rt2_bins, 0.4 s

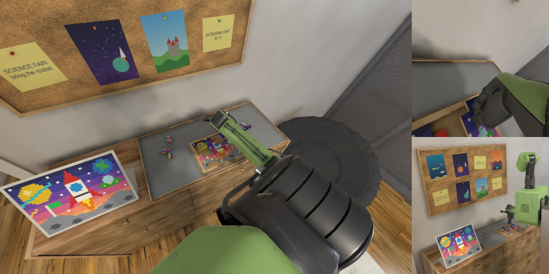R 455 -473 74, 1 -3 -100, 32 -95 3, 5, tips 15 36 125, 24 56 126, 7 57 125, -10 41 63. Base. Head -40 52. Camera 108 -49 713, 47 -39 -79, -64 -77 0

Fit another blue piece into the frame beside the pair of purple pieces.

0 127 128 112 131 126 128 251 128 128 128 128 128 128 128 128 128 128 128 128 128 128 128 128 128
